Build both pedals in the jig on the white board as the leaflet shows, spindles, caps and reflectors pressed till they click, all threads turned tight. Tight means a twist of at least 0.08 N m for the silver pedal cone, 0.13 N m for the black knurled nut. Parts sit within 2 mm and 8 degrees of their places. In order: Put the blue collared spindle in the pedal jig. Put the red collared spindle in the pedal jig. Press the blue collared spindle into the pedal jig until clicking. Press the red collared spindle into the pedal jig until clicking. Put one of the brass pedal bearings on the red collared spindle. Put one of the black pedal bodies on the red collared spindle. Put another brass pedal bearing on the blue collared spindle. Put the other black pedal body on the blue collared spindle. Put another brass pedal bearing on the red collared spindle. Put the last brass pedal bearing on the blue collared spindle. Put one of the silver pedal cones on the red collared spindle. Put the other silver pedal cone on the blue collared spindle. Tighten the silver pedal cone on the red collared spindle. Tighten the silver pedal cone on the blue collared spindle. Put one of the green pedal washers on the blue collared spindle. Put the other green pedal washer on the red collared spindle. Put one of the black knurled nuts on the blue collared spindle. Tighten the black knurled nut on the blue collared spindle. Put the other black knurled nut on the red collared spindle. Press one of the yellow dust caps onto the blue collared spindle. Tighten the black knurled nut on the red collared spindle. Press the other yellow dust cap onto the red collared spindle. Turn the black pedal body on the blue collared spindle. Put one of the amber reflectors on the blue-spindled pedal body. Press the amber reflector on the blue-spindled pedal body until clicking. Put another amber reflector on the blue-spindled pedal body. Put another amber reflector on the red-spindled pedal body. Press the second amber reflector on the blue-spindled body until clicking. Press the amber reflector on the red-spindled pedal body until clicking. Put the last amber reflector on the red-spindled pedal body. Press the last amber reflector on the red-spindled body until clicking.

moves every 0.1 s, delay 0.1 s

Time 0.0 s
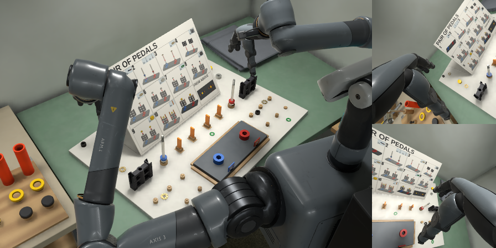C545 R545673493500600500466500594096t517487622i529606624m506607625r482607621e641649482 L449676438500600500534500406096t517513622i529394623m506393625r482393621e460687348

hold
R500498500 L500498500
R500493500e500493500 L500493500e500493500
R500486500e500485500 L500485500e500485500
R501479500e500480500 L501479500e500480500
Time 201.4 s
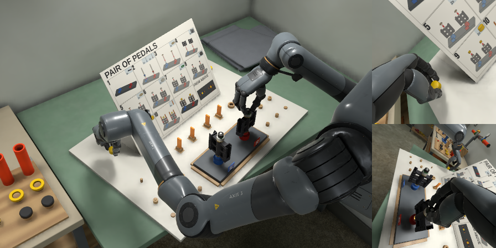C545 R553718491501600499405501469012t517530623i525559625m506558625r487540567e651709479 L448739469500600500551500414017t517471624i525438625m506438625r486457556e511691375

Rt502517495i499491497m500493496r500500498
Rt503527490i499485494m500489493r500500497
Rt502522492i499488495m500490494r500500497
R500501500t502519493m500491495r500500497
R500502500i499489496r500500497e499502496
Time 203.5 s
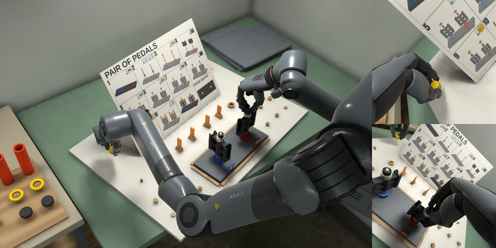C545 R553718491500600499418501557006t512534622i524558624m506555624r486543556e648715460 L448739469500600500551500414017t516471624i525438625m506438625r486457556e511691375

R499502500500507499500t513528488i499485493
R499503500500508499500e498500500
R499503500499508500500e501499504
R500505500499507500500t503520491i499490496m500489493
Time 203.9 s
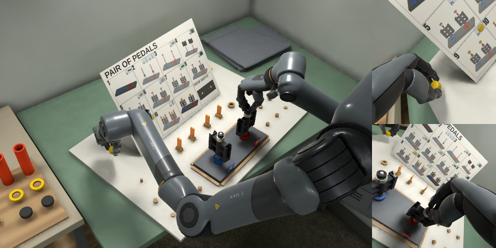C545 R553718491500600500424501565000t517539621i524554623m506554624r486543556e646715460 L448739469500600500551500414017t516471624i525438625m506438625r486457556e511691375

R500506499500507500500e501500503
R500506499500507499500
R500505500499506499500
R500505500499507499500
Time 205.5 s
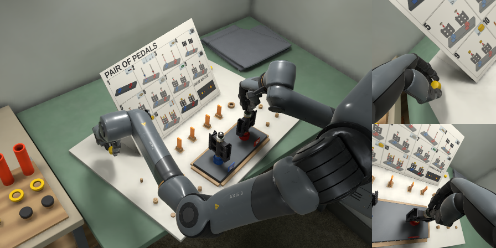C545 R552718491499600499461500592000t512539621i524552622m506556624r486543556e640714465 L448739469500600500551500414017t516471624i525438625m506438625r486457556e511691375

hold
R500500501500500500500
hold
hold
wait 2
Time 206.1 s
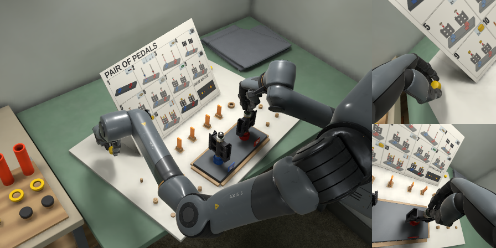C545 R552717491499600499461501592000t512539621i524552622m506556624r486543556e640715465 L448739469500600500551500414017t516471624i525438625m506438625r486457556e511691375

Rt507517493i500495498m500491495r500499501
Rt506504499i500504500m500500498r500499505
Rt505492502i501512502m500508500r500497507
Rt505488502i501514502m500510501r500499506
Rt503487503i501512502m500509502r500499505
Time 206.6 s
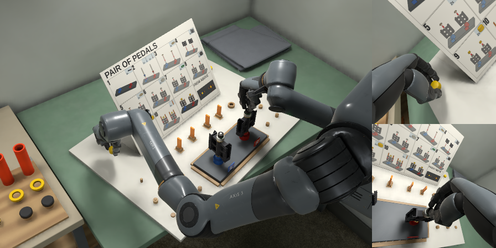C545 R553717491499600499461500592006t515537621i525559623m506560623r487541562e640714465 L448739469500600500551500414017t516471624i525438625m506438625r486457556e511691375

R499502499t502487503i500505501r500500504
Rt502490502i500501500
Rt500498500
R501502500500486500500t499503500i500499500
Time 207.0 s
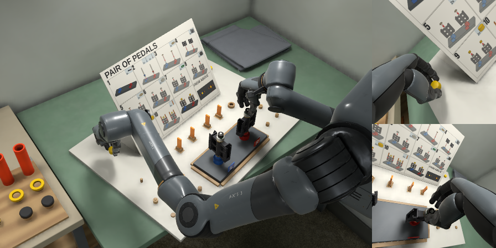C545 R552718491500600499461501592027t518523624i525567625m506566625r487541567e640715465 L448739469500600500551500414017t516471624i525438625m506438625r486457556e511691375

R502504500500466500500
R502504500500454501500t499503500
R502502500500451501500
R501500500500450501500
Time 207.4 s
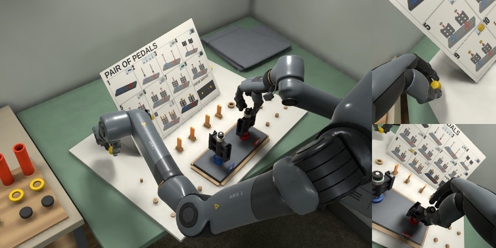C545 R553719491500600499421501562023t517527624i525566625m506566625r487541567e650712470 L448739469500600500551500414017t516471624i525438625m506438625r486457556e511691375

R500499500499450501500
R500499500499450501500
R500499500500451502500
R500497500500465501500
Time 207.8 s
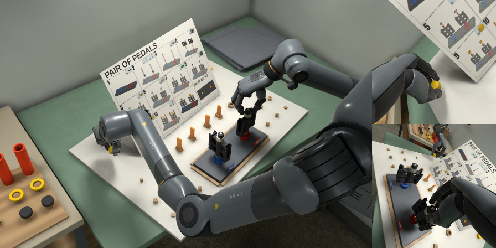C545 R553719491501600499400501493023t517527624i525566625m506566625r487541567e658705484 L448739469500600500551500414017t516471624i525438625m506438625r486457556e511691375

R500496499500484500500
R500497499500495499500
hold
hold
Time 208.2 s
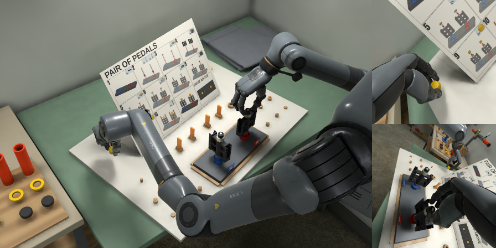C545 R553718491501600500405501469023t517527624i525566625m506566625r487541567e657700491 L448739469500600500551500414017t516471624i525438625m506438625r486457556e511691375

hold
Rt500506500i500496500m500496500
Ri500495500m500495500
Rt500506500i499495500m500495500
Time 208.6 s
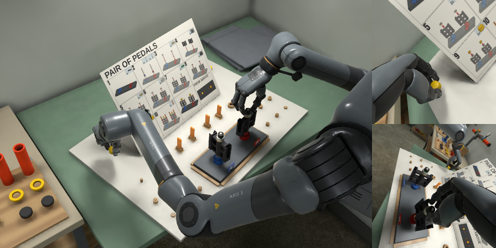C545 R553718491501600500405501469018t517530624i525564625m506564625r487541567e657700491 L448739469500600500551500414017t516471624i525438625m506438625r486457556e511691375

Rt500506500i499495500m500495500
Rt500501499i499494500m500495500
Ri500499500m500495500 Lt502491498i500503500m500505498
Rt501511497i500495498m500497498r500500499
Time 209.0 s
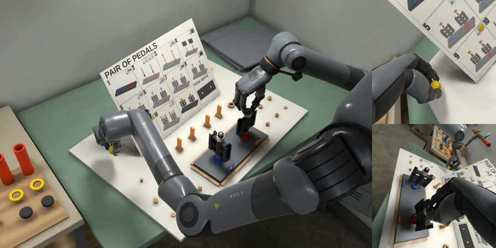C545 R553718491501600499405501469011t516532624i525560626m506559625r487541567e657700491 L448739469500600500551500414017t516471624i525438625m506438625r486457556e511691375

Rt503524493i499490496m500493496r500500497
R501500500t504531488i499486494m500490494
Rt503526490i499488495m500491495r500500497
Ri499487495r500500497
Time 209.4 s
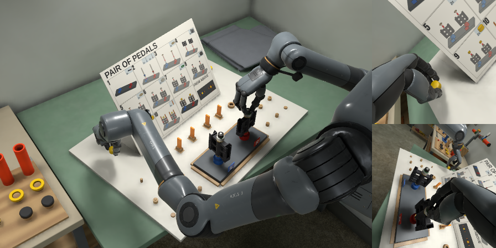C545 R553718491501600499405501469007t517535624i525560625m506558624r487541564e657700491 L448739469500600500551500414017t517471624i525437625m506438625r486457556e511691375

R499501499t503523491r500500497
R499502499500503500500t503524491r500500497
R500502500500510500500t503527489i499485495m500489495r500500497
R499502500500516500500t504530487i499484494m500488494 Lt500492498i500505499
R499502500500519500500t505532485i499483493m500487493r500501497
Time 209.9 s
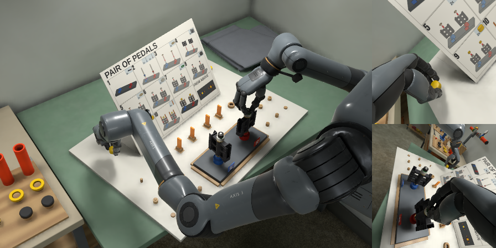C545 R553718491501600500403501476007t516535624i525560625m506558624r487541560e658701490 L448739469500600500551500414017t517471624i525437625m506438625r486457556e511691375

R499502500500521500500
R499502501500521500500t507532486m500486493
R499502501499520499500i499485494r500501499
R499502501499520499500
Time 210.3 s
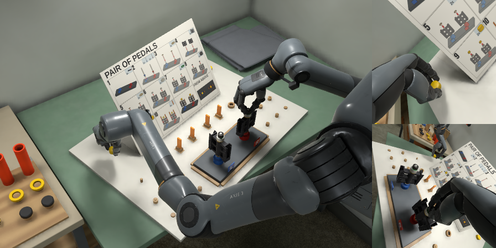C545 R553719490500600500400500505007t513535623i524558624m506559624r487542557e659704484 L448739469500600500551500414016t517471624i525438626m506438625r486457556e511691375

R499502502500521500500t510532486
R499502502500521500500
R499501502500520499500
R499501502500521499500t512532486
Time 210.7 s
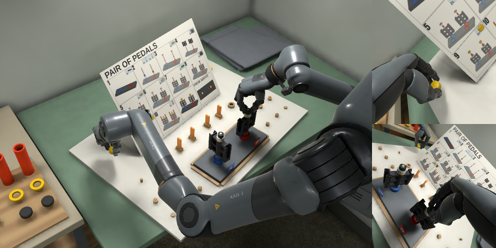C545 R553719490500600499406501533007t512535623i524557624m506559624r486542556e657708479 L448739469500600500551500414016t517471624i525438626m506438625r486457556e511691375

R499502502500521500500
R500501502500521500500
R500501502500519500500
R499501502500514499500t513533485
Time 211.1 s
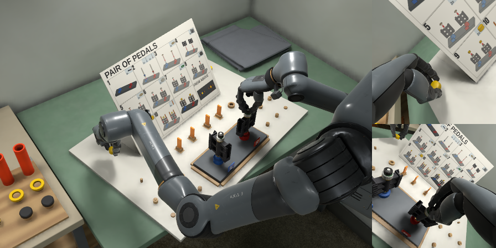C545 R553719490500600499419501559007t512535624i524557624m506559624r486542556e653711474 L448739469500600500551500414016t517471624i525438626m506438625r486457556e511691375

R500501502500510499500
R500501502500508500500
R500501502500508500500
R500501502500507500500
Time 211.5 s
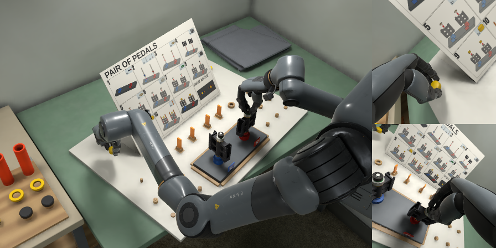C545 R553719490500600499430501571007t514535624i524558624m506558624r486542556e650712471 L448739469500600500551500414016t517471624i525438626m506438625r486457556e511691375

R499501502500507500500
R500501502500508500500
R500501502500508500500
R499501502500507500500
